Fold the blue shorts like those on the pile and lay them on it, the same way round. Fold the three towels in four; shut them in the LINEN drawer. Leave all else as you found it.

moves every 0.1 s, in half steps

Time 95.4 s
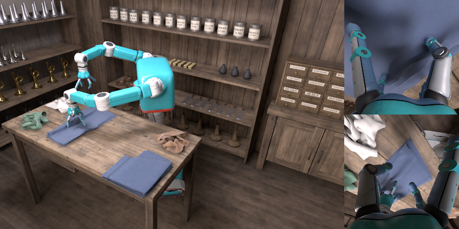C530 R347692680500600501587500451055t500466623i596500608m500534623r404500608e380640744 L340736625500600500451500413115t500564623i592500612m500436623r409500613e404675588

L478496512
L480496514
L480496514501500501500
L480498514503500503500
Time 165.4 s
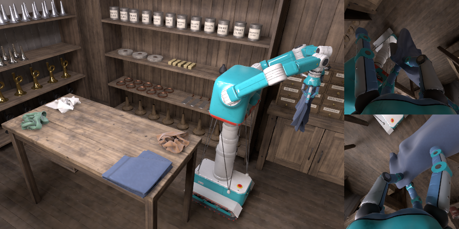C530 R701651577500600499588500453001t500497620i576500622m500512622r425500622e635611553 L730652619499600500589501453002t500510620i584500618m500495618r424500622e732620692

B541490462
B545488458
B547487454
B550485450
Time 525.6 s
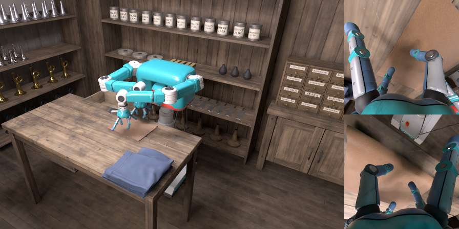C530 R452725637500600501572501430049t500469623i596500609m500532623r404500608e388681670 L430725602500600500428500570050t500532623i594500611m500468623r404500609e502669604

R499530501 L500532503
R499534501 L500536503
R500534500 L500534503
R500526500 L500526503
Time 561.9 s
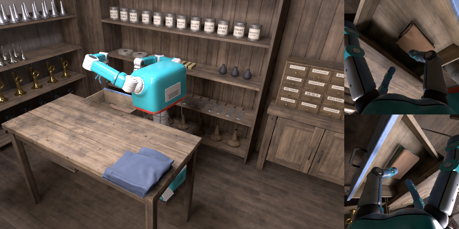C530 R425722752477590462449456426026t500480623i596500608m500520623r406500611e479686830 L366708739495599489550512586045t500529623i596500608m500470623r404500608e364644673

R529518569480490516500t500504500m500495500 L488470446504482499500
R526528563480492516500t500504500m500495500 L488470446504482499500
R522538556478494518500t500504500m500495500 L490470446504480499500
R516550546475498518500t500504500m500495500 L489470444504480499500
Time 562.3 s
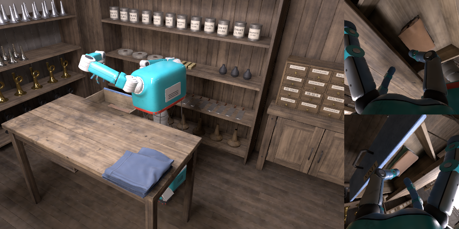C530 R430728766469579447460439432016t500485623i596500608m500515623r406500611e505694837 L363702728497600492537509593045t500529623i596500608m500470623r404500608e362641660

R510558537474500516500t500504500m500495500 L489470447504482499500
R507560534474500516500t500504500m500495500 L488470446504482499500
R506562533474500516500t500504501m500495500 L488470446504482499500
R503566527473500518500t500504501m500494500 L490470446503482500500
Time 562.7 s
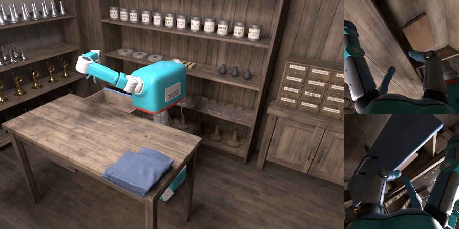C530 R431741774460563433468422446006t500490623i596500608m500509624r406500611e521705834 L360696716499600495524505597045t500529623i596500608m500470623r404500608e362639646

R501568518474498516500t500505500m500494500 L489470447503480500500
R494568500477498513500t500506500m500495500 L489470447504480499500
R488566481481500512500t500505498i500500501m500494497r498500498 L489472447504482499500e515492442
R484560471486500511500t500513492i498500502m500482488r500500499 L490474452504484499500e516492450
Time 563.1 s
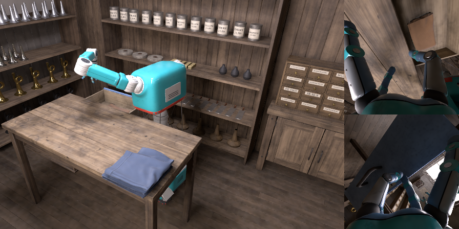C530 R429756774455545423477411462000t500495624i596500608m500505624r406500611e525721826 L358691705500600498509502600045t500529623i596500608m500470623r404500608e365638634

R485548473490500507500t500514491i495500504m500479486r504500503 L491476459501486499500
R489536477493500504500t500508496i495500504m500488493r508500506 L492482469501490499500
R492524483496500504500t500503498i495500504m500494497r505500504 L495488477501492499500
R497510491t500503498i495500504r501500500 L500492489
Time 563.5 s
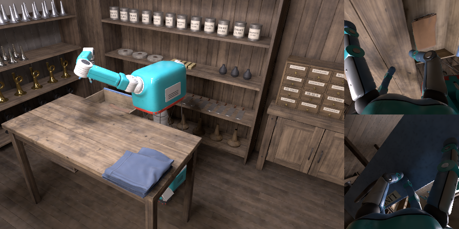C530 R427764769453538420481407467000t500495623i592500612m500504623r415500617e522729819 L356687698501600500501500600045t500529623i596500608m500470623r404500608e367638626

R500500497t500503498i495500504m500494497r496500497
R500498500i495500503
Rm500495497r495500496
Rt500503498
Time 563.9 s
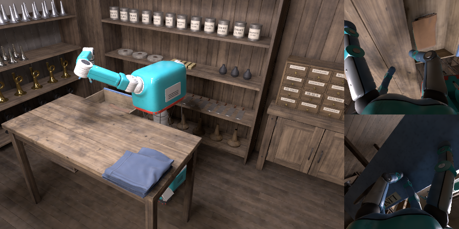C530 R426765769453537420482407467000t500495623i585500616m500504624r414500617e522730819 L356687698501600500500500600045t500529623i596500608m500470623r404500608e367638626

Rr496500497
R501496501i501500500
R500496503r496500497
Rt500503498
hold
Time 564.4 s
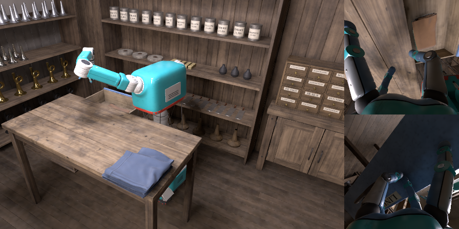C530 R426765769453538420482407467000t500494623i587500616m500504623r412500615e522729819 L356687698501600500500500600045t500529623i596500608m500470623r404500608e367638626

hold
R497498494m500496497
R496498490t500503498
R493498484
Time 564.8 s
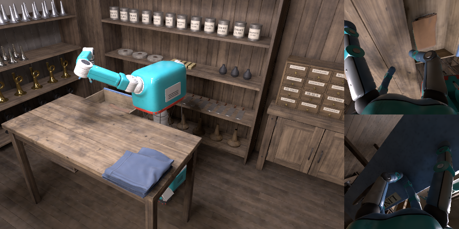C530 R426765768453538420481407467000t500494623i586500616m500504623r412500615e522730819 L356687698501600500500500600045t500529623i596500608m500470623r404500608e367638626

R491496481e487500501
R488496476e483500499
R485498473t500502498
R484498466m500499500 L500498497
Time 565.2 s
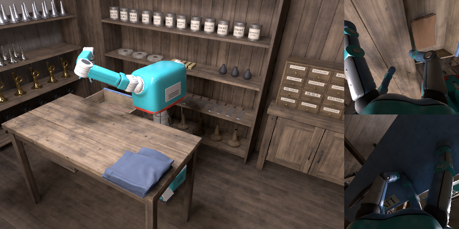C530 R423764764453538420481407467000t500492623i586500616m500501620r412500615e519730819 L356687698501600500500500600045t500529623i596500608m500470623r404500608e367637626

R480498461t500513492m500487492
R480498461t500523484i498500501m500476480r499500499
R480498461t500527480i496500502m500471473r501500500
R481496463t500527480i495500503r502500501
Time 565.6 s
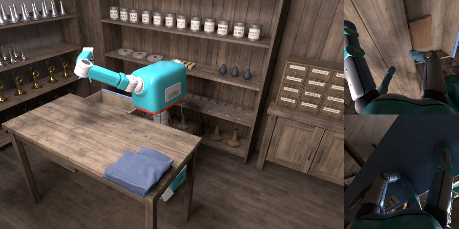C530 R420765759453538420481408467000t500493622i584500618m500500620r414500617e515731817 L356687698501600500500500600045t500529623i596500608m500470623r404500608e367638626

R480496461i494500503r501500501
R480496461i494500503m500471473
R480496461i495500503r499500499
R480494461t500527480i495500502
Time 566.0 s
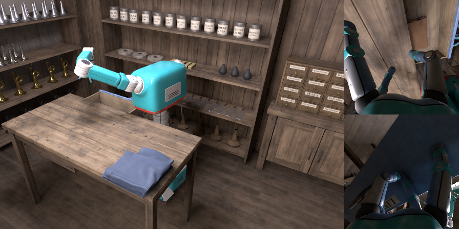C530 R417765753453538420481408467000t500494623i580500620m500500620r416500618e511733816 L356687698501600500500500600045t500529623i596500608m500470623r404500608e367638626

R480496461m500470472e472506491
R480496461r502500501e472506491
R480496461r504500502e474506486
R481496463e475508485
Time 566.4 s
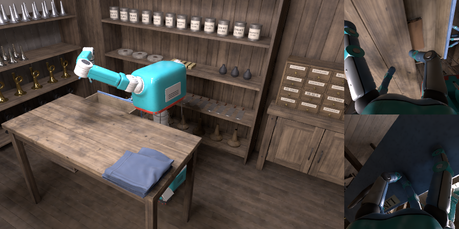C530 R413765747454538420481408467000t500494623i577500620m500500620r418500619e506733814 L356687698501600500500500600045t500529623i596500608m500470623r404500608e367638626

R481496463r504500502e475508485
R480496461r504500502e475508485
R480496461r504500502e474508484
R480496461e474506484
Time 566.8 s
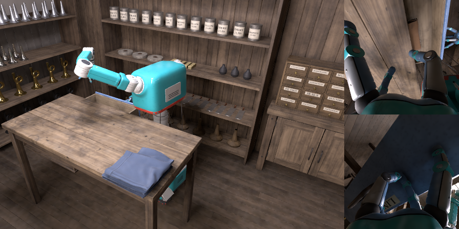C530 R410765741454538420481408467000t500494623i577500620m500500620r422500621e501734812 L356687698501600500500500600045t500529623i596500608m500470623r404500608e367638626

R480496461r503500501e474506484
R481496463e474506481
R480496464e474506481
R479496463e474506481
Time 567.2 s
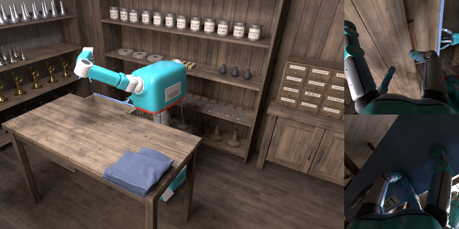C530 R407765735454538420481408467000t500494623i577500621m500500620r424500622e497735810 L356687698501600500500500600045t500529623i596500608m500470623r404500608e367637626

R480496461e474508481
R480496464e474506481
R480496464e472504479
R479494463e474504478
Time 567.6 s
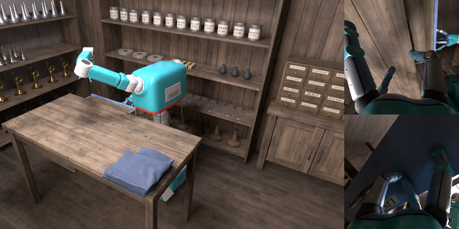C530 R403765729454538420481408467000t500494623i577500621m500500620r424500622e492735807 L356687698501600500500500600045t500529623i596500608m500470623r404500608e367638626

R479494463e474506478
R479496463t500528479e474504478
R480496461e474504478
R480496464499500501500t500525482i497500502m500473476r503500501e475504477
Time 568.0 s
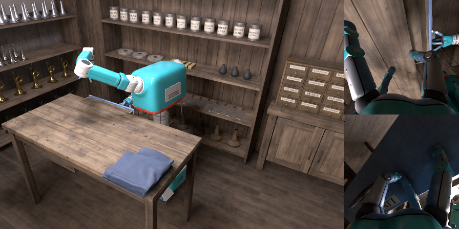C530 R400765723454538420481408467000t500494624i577500621m500499620r424500622e487736803 L356687698501600500500500600045t500529623i596500608m500470623r404500608e367638626

R479494463t500519487i495500502m500481484r506500502e475504474
R479494463t500512493i494500503m500490493e475502474
R480496461t500504497m500500499r506500502e475502474
R481496463t500508495i499500501m500494496r499500500e477502475
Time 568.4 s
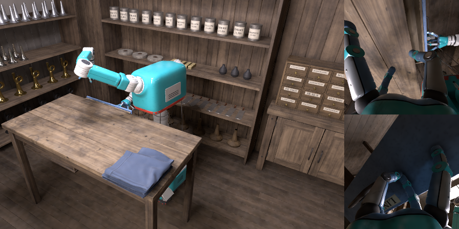C530 R396765718454538420481407467000t500492624i577500621m500501620r426500622e483736799 L356687698501600500500500600045t500529623i596500608m500470623r404500608e367638626

R481496463t500518488i502500499m500481485r495500498
R481496463t500527479m500471472
R480494461t500527479i499500500m500471472r498500499
R480494461t500527479
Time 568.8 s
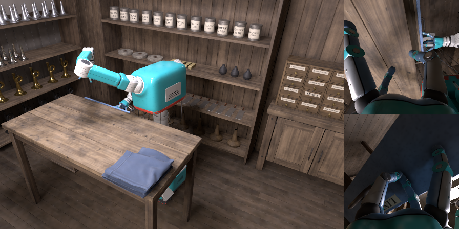C530 R393765712454538420481408467000t500493623i578500620m500499619r422500621e479736795 L356687698501600500500500600045t500529623i596500608m500470623r404500608e367638626

R481494463i498500501r502500501
R483494464m500472473
R484494468t500528479i498500501m500471473
R488494473
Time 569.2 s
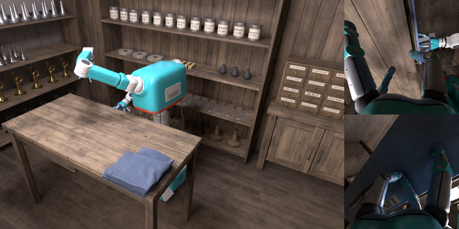C530 R390765707454538420481408467000t500493623i578500621m500499620r423500621e475736791 L356687698501600500500500600045t500529623i596500608m500470623r404500608e367638626

R489494477
Rt500523484i494500502m500478481r506500502
Rt500516490i494500503m500486489
Rt500509495m500496497r506500502
Rt500504497i496500502m500502500r504500502
Ri501500500r497500499
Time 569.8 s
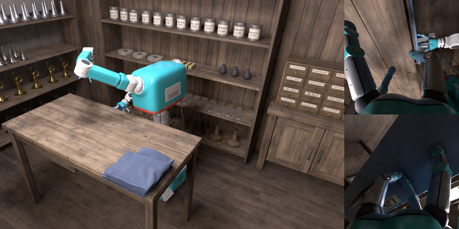C530 R390765706454538420481408467000t500492624i577500621m500501620r426500622e474735789 L356687698501600500500500600045t500529623i596500608m500470623r404500608e367638626

R498494489t500508495i505500498m500494496r492500497
R496494487t500519488i506500497m500481486r491500496
R495494486t500527479i502500499m500471473r496500498
R494494481t500527479i499500500r501500501
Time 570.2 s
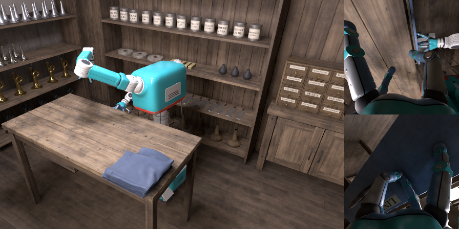C530 R389765705454538420481408467000t500493623i581500619m500499619r419500619e474735789 L356687698501600500500500600045t500529623i596500608m500470623r404500608e367638626

R492494480t500527479i497500502r504500502
R492494480i496500502m500473474r504500502
R492492480t500528479i496500502r502500501
R492492480i497500501m500472474r502500501
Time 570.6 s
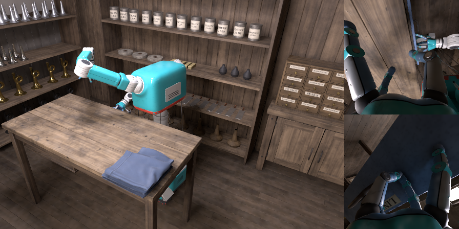C530 R388765704454538420481408467000t500493623i579500620m500498619r422500621e472735787 L356687698501600500500500600045t500529623i596500608m500470623r404500608e367638626

R492494480i497500501r502500501
R492492480t500522485i494500503m500478482r505500502
R492492480t500516490m500487490r506500503
R491494478t500509495i494500503m500496497r506500503
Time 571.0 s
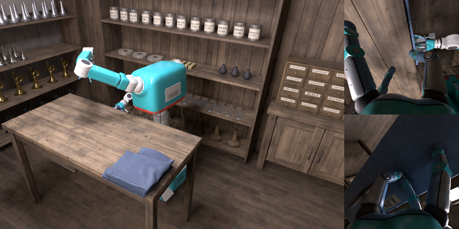C530 R387765702454538420481408467000t500492624i578500621m500499620r424500622e471735785 L356687698501600500500500600045t500529623i596500608m500470623r404500608e367638626

R491494478t500504498m500502501r504500501
R492494480i499500500m500502501r498500499
R492494480t500503498i503500498m500501500r495500497
R492494480t500513491i506500497m500488491r492500496
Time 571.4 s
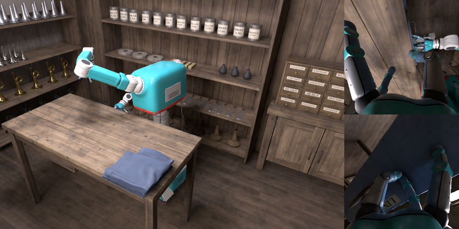C530 R386765700454538420481408467000t500492624i579500620m500501620r422500621e470735783 L356687698501600500500500600045t500529623i596500608m500470623r404500608e367638626

R492494480t500523484i504500498m500477480r494500497
R492494480496500501500t500527479i501500500m500472473r499500500
R492492480t500527480i496500502m500473475r503500502
R492492480t500527480m500473475
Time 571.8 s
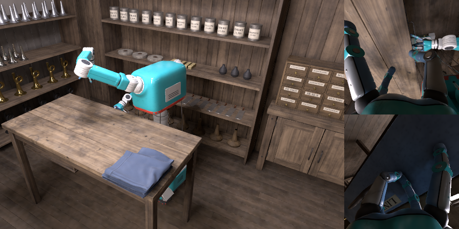C530 R385765698454537420481407468000t500493623i581500620m500498619r420500620e469735781 L356687698501600500500500600045t500529623i596500608m500470623r404500608e367638626

R492492480r502500501
R492492480t500528480i496500502
R492492480m500473474r501500500
R492492480t500527479i496500502
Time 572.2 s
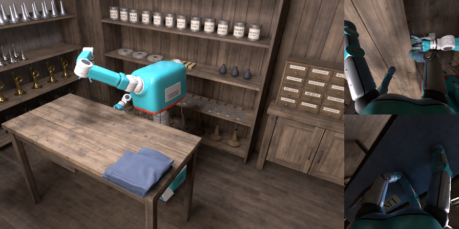C530 R384765696454538420480407468000t500493623i578500621m500498619r421500621e468735780 L356687698501600500500500600045t500529623i596500608m500470623r404500608e367638626

R501498499500500500500t500522485i494500503m500479482r505500502 B500500500
Rt500515490m500487490r506500503
Rt500508495i494500503m500497497r506500503
Rt500503498i496500501m500503501
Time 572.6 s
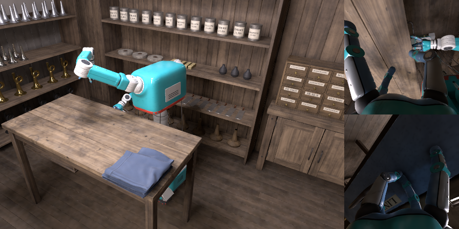C530 R384765697454538419480407468000t500492624i576500622m500500619r425500623e468735780 L356687698501600500500500600045t500529623i596500608m500470623r404500608e367638626

Rt500503498i501500499m500503501r498500499
Ri505500497r494500497
Rt500503498i507500496m500501500r492500495
R507496507i508500496r492500495
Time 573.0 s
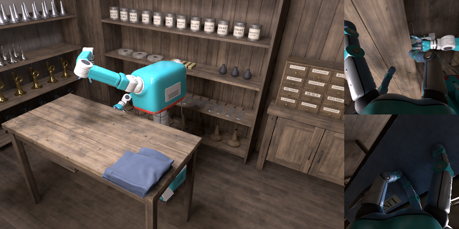C530 R384765696454537419480407468000t500492623i580500619m500502620r420500620e468735780 L356687698501600500500500600045t500529623i596500608m500470623r404500608e367638626

R512496519r494500496
R520496533t500512492i505500498m500488492r495500497
R526494542t500500501i513500491m500506503r487500491
R528494548t500502501m500505504
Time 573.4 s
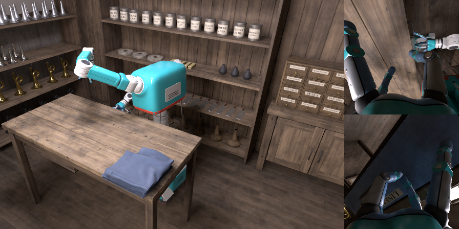C530 R389764704454538420481407468000t500492623i591500613m500503620r410500614e472736786 L356687698501600500500500600045t500529623i596500608m500470623r404500608e367638626

R528494545m500504504
R523494536t500503499
R515494525t500506496i502500498m500495496
R509496513t500516489i499500500m500480485r503500503
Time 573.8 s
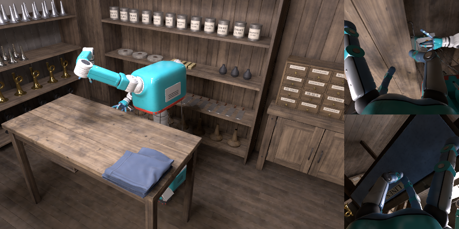C530 R393764711454538420481407468000t500495623i594500610m500505622r405500609e478736793 L356687698501600500500500600045t500529623i596500608m500470623r404500608e367638626

Rt500523482i497500503m500470473r505500504
Rt500517488i492500506m500477482
Rt500510493i492500506m500487491r505500504
Rt500503498i494500504m500497498r505500504
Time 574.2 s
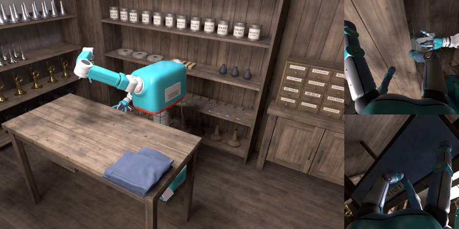C530 R393764711454538420481407468000t500496622i587500616m500504621r410500614e478736794 L356687698501600500500500600045t500529623i596500608m500470623r404500608e367638626

R500498500t500500499i495500503m500501500r506500504
R501496501501500499500t500496500i499500501m500505501r503500502 Lt500509500m500492500
R504488507504500499500t500480503i504500497m500520503r497500498 Lt500517500m500483500
R508480514506500497500t500464503i510500493m500538503r491500493 Lt500516500
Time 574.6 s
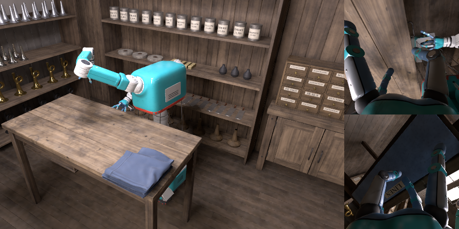C530 R394762713454540420480408466016t500485624i583500619m500514623r412500615e478735795 L356687698501600500500500600065t500540623i596500608m500461623r404500608e367638626

R511472520509500495500t500465501i510500493m500539501r491500493
R513466526513500493500t500474498i513500489r496500496e492466541
R515458530514500492500i510500492r497500497
R516456532514500492500r497500497
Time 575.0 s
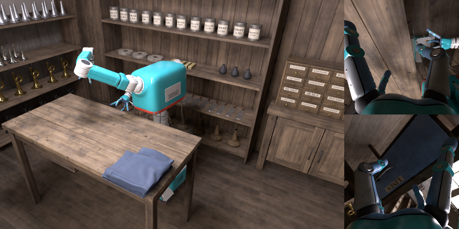C530 R396755719456549425475413458080t500453623i594500611m500547624r408500612e477729803 L356687698501600500500500600079t500546623i596500608m500454623r404500608e367638626

R517454533516500491500i503500497m500502499
R516456534516500491500i502500498r497500497
R515456533516500491500m500499500r497500497
R516456532514500492500t500501500
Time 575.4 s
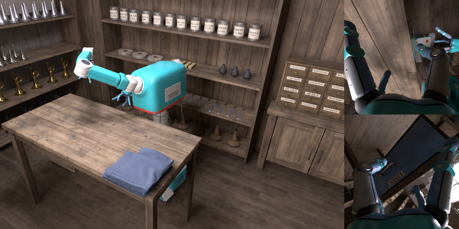C530 R400746726460561431469421448082t500452623i594500611m500548623r408500612e475721810 L356687698501600500500500600079t500546623i596500608m500454623r404500608e367638626

R516456532514498492500i503500497
R517456533516498491500
R517454533516500491500
R515458530514500492500
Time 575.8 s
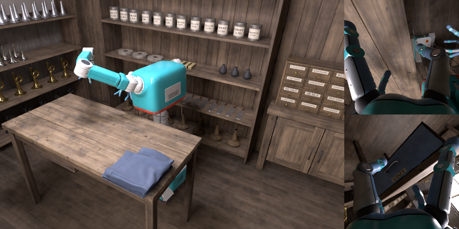C530 R403738734464570439464429439081t500453623i594500610m500547623r408500612e474711816 L356687698501600500500500600079t500546623i596500608m500454623r404500608e367638626

R513462529513500493500
R512470522511500495500
R509476516509500495500
R505484509
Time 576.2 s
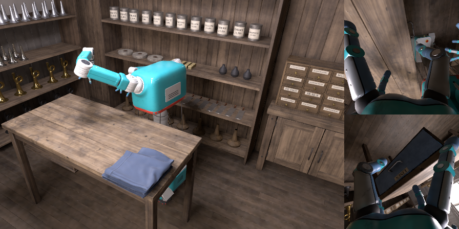C530 R406732738468576444461435434081t500453623i594500610m500547623r408500612e472704820 L356687698501600500500500600079t500546623i596500608m500454623r404500608e367638626

hold
hold
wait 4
R503498497 L503498497
hold
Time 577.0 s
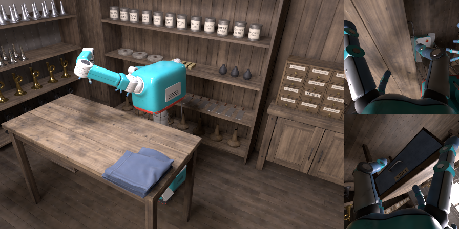C530 R406732738468576444461435434081t500453623i594500610m500547623r408500612e472703820 L356687698501600500500500600079t500546623i596500608m500454623r404500608e367638626

R501498499
hold
hold
R501498499
